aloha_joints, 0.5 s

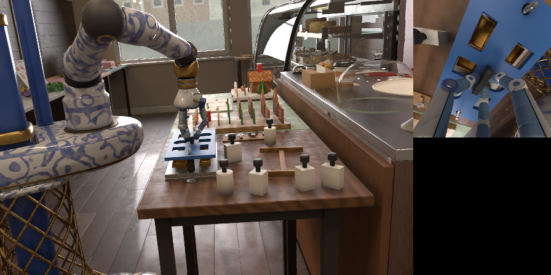R joints -86 -66 -94 136 -76 71 -113, 335 -148 93, -1 -1 -100, -88 48 0, 17, tips 0 -13 148, 14 12 148, -13 12 148. Torso joints 551. Base. Camera -132 -1203 411, 42 86 -27, 89 -46 -7
[-1.499, -1.155, -1.644, 2.375, -1.321, 1.236, -1.967, 0.12, 0.000, -0.013, 0.148, 0.014, 0.012, 0.148, -0.013, 0.012, 0.148, 0.551, 0.000, 0.000, 0.000]

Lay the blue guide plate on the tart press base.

[-1.512, -1.124, -1.558, 2.340, -1.230, 1.284, -1.953, 0.27, 0.000, -0.026, 0.147, 0.025, 0.015, 0.147, -0.023, 0.015, 0.147, 0.550, 0.000, 0.000, 0.000]
